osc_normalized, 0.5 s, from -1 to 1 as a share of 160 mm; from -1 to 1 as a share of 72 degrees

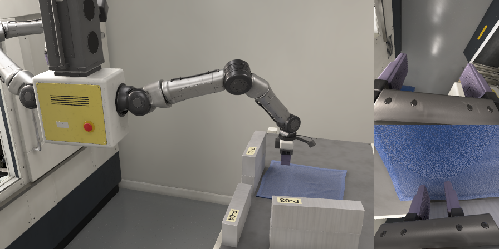R 226 -787 1325, 0 0 -100, -100 1 0, 28. L 368 316 1688, 0 0 -100, 0 -100 0, 94. Camera -1297 -765 2082, 90 24 -37, 25 -97 -3

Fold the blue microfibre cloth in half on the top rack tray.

[0.528, -0.011, -0.012, -0.001, -0.004, -0.060, 0.40, 0.000, 0.000, 0.000, 0.000, 0.000, 0.000, -1.00]
